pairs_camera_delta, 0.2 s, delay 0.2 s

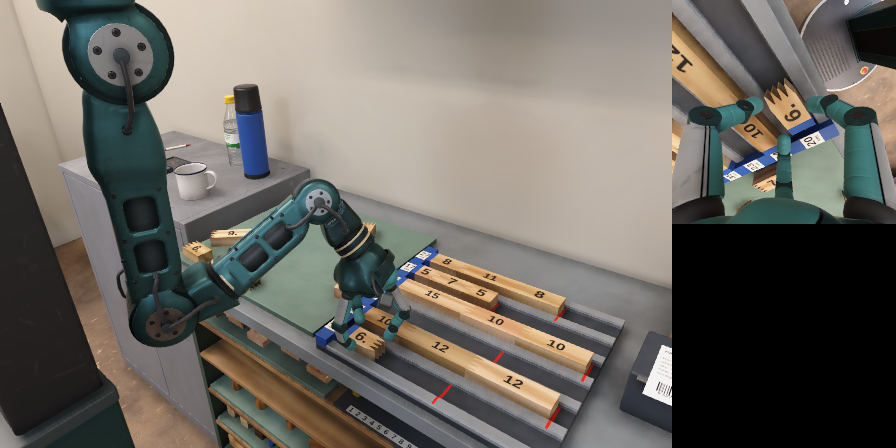R 51 175 812, 5 88 46, -97 -7 25, 57, tips 0 -37 152, 32 19 153, -31 18 152. Base. Camera 579, -5 -89 -46

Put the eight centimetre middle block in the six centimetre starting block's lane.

position x=+34 y=-70 z=+42 rotation rx=-0.2 ry=+1.1 rz=+0.8 grip=+2 thumb thumb_x=+0 thumb_y=+0 thumb_z=+0 index index_x=+0 index_y=+0 index_z=+0 middle middle_x=-1 middle_y=+1 middle_z=+0 | base forward=+0 left=+0 turn_left=+0.0
